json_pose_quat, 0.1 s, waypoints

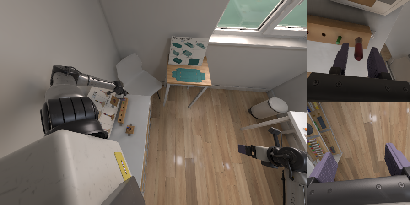R 606 -191 397, 9 15 -98, 78 -63 -2, 94. L 167 586 104, 0 0 -100, 57 82 0, 39. Base. Head 60 65. Camera 190 52 955, 21 36 -91, 87 -50 0
{"right": {"position": [0.606, -0.191, 0.397], "rotation": [0.047, -0.900, -0.428, -0.074], "gripper": 0.094}, "left": {"position": [0.167, 0.586, 0.104], "rotation": [0.002, -0.299, -0.954, 0.001], "gripper": 0.039}, "base": [0.000, 0.000, 0.000], "head": [1.046, 1.136]}

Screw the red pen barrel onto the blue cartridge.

{"left": {"position": [0.168, 0.586, 0.084], "rotation": [0.002, -0.299, -0.954, 0.000], "gripper": 0.031}, "head": [1.043, 1.135]}
